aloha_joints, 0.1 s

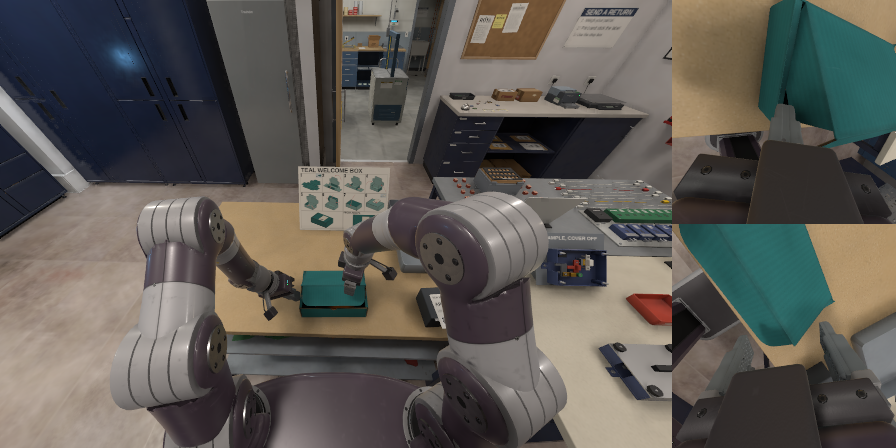R joints -25 10 14 117 -8 29 -40, 394 -47 1070, 19 1 -98, 94 -31 18, 80. L joints 10 18 33 116 79 29 -81, 389 136 966, 19 -46 -87, 1 -88 47, 0. Torso joints 768. Base. Camera 24 1 1648, 72 1 -69, 1 -100 0
[0.169, 0.306, 0.579, 2.020, 1.370, 0.513, -1.420, 0.00, -0.444, 0.176, 0.241, 2.043, -0.145, 0.504, -0.697, 0.86, 0.768, 0.000, 0.000, 0.000]

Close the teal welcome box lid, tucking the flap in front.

[0.167, 0.307, 0.580, 2.019, 1.372, 0.513, -1.420, 0.00, -0.532, 0.196, 0.246, 2.021, -0.241, 0.474, -0.811, 0.86, 0.768, 0.000, 0.000, 0.000]
